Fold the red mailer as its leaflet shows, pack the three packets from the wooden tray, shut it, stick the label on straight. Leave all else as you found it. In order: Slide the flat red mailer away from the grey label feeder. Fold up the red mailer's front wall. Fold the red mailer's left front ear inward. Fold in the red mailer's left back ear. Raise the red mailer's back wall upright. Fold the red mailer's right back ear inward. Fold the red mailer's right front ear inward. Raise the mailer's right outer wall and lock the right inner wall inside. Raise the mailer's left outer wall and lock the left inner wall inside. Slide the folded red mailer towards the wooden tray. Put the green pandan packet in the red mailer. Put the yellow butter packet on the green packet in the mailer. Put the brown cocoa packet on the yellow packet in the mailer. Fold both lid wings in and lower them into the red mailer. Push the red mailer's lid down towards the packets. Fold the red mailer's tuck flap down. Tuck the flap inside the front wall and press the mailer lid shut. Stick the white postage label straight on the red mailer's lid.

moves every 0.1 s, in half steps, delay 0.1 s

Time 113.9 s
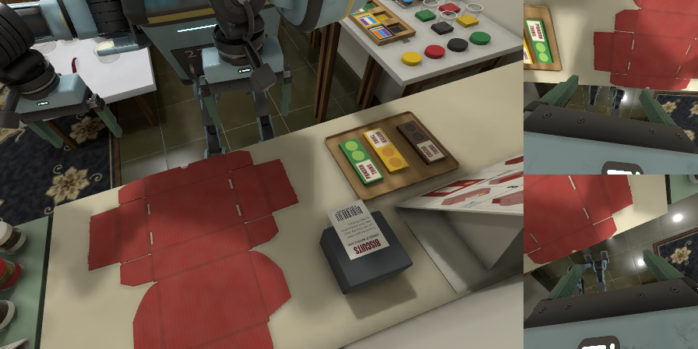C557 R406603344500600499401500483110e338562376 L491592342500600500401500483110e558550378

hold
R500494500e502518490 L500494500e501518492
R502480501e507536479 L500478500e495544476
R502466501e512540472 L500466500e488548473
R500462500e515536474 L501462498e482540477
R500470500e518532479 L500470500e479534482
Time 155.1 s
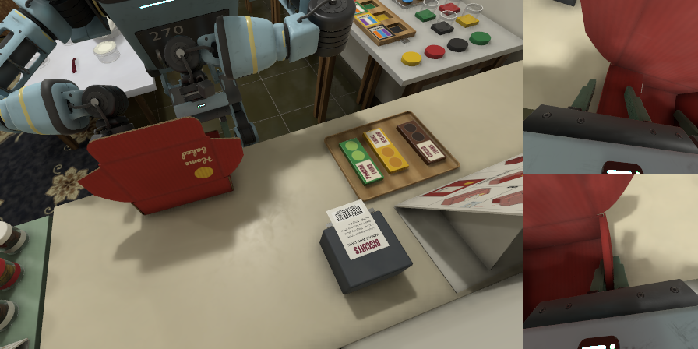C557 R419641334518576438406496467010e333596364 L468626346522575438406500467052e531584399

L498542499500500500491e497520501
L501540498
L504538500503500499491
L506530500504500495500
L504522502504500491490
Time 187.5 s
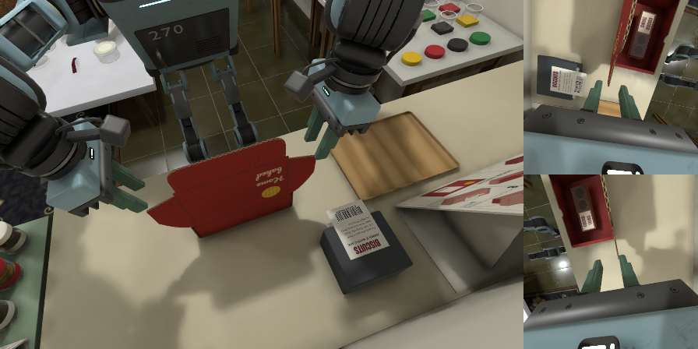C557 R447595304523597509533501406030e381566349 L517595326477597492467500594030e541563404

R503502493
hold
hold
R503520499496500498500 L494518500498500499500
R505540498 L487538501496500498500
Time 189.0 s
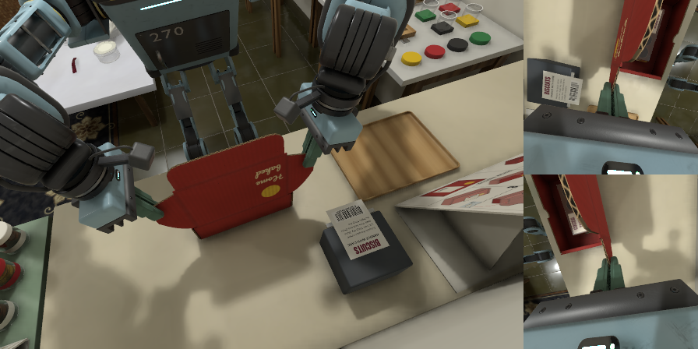C557 R450606302524597505533497406002e381571348 L515605326478597489467503594002e543568406

hold
R500502500498502499500 L499502502498498499500
R497502507496516498500 L496502509496486500500
R496502514494530498500 L494502515492472499500
R495504517493536495500 L491502516491464501500
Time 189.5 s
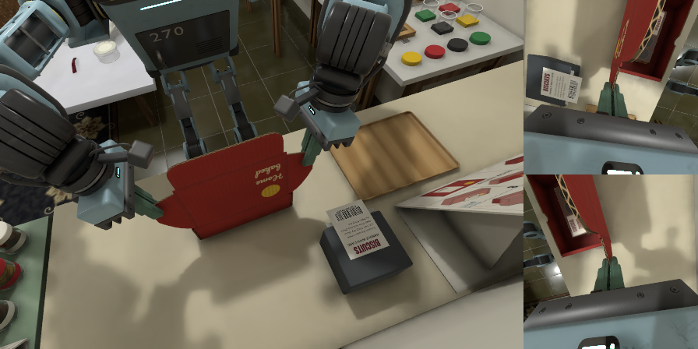C557 R450606303525597501526495403002e379571348 L514605327480597486459505591002e545569407

R495504517493536495500 L491504516491464501500
R497504518493536495500 L489504515491464501500
R497506518494536493500 L489504515490464502500
R499506519496536494500e470500505 L489504515490464502500
R499506517496536494500 L489504515490464504500
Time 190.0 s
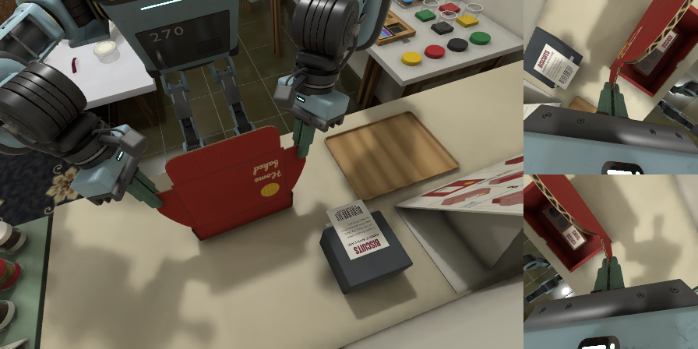C557 R449606308529594485492487401002e368575349 L512606332487595471432513572002e554570414

R499508517494538493500 L488504512490464504500
R499508517494538493500 L488506512490464504500
R502508516497536492500 L488506512490464504500
R502508516497536492500 L486506512489464506500
R502508516497536492500 L487506510489466506500
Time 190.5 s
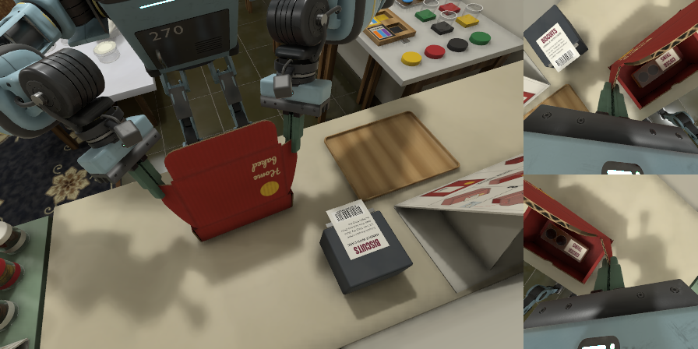C557 R449608313530590470459484410002e362576350 L508607335497591459411516543002e557571418

R503508514497536492500 L487506510489466506500
R503510514498536490500 L487506510488466508500
R503510512498536490500 L486506507488466508500e497502497
R503510512498536490500 L487506505488464508500e494502493
R503510512498536490500 L487506505487464510500e494506493
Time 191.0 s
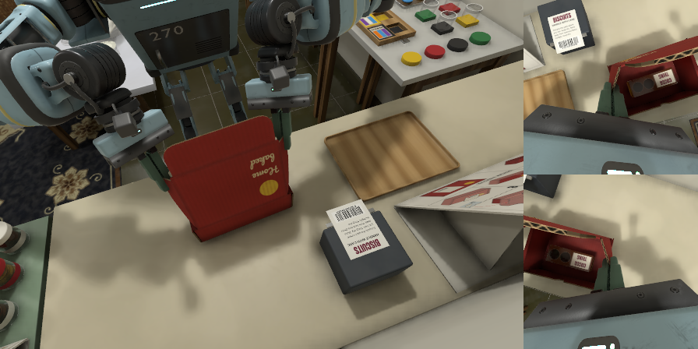C557 R450609317528585456431487429002e361578350 L505609338507586450402514511002e557573418

R504510510498536488500 L487506505487466510500
R506510511498536488500 L487506505487466510500
R507510509498536488500e520506498 L488506503486466512500
R505510509498536488500e520506498 L488506503486466512500
R506510507497536486500e520508498 L488506502486466512500
